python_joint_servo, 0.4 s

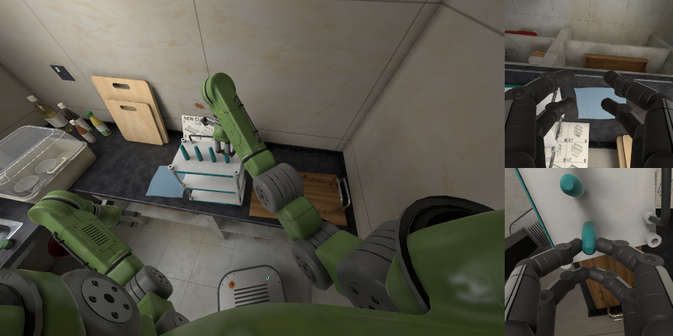R joints -24 22 70 25 107 162 161, 558 11 395, 0 -1 -100, 87 -50 1, 10, tips 18 -12 146, 18 14 146, -18 5 144, -18 -6 144. L joints 44 -27 70 70 141 135 -16, 398 434 247, 22 -6 -97, 26 96 0, 32, tips 18 24 146, 18 -24 147, -18 -24 146, -18 24 146. Torso joints 842. Base. Camera 105 -10 900, 57 -9 -81, -16 -99 0
right.servo_j([-0.415, 0.392, 1.218, 0.445, 1.871, 2.825, 2.810])
right.gripper.move(0.010)
right.move_thumb(0.018, -0.012, 0.146)
right.move_index(0.018, 0.014, 0.146)
right.move_middle(-0.018, 0.005, 0.144)
right.move_ring(-0.018, -0.006, 0.144)
left.servo_j([0.764, -0.466, 1.227, 1.226, 2.461, 2.360, -0.271])
left.gripper.move(0.032)
left.move_thumb(0.018, 0.024, 0.146)
left.move_index(0.018, -0.024, 0.147)
left.move_middle(-0.018, -0.024, 0.146)
left.move_ring(-0.018, 0.024, 0.146)
torso.move(0.842)
base.move(0.000, 0.000, 0.000)

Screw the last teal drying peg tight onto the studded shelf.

right.servo_j([-0.411, 0.403, 1.221, 0.424, 1.893, 2.802, 2.735])
right.gripper.move(0.000)
right.move_thumb(0.018, -0.013, 0.146)
left.move_ring(-0.018, 0.023, 0.146)
